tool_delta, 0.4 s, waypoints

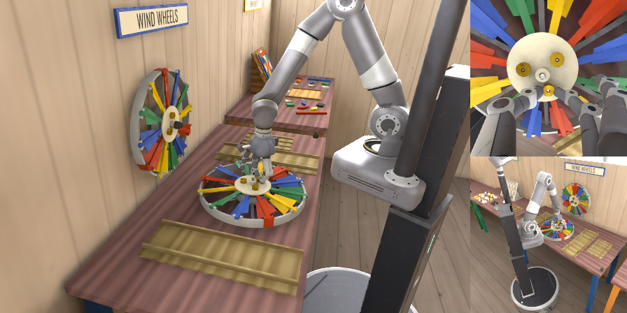R 109 638 1089, 0 100 2, -40 -2 92, 18, tips 0 -22 175, 30 94 176, 0 19 177, -30 94 176. Base. Camera 1520, 1 46 89, 100 -2 0

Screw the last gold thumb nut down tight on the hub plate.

R502502498499500501507t500496501i500500500m500504500r500500500 B500500500
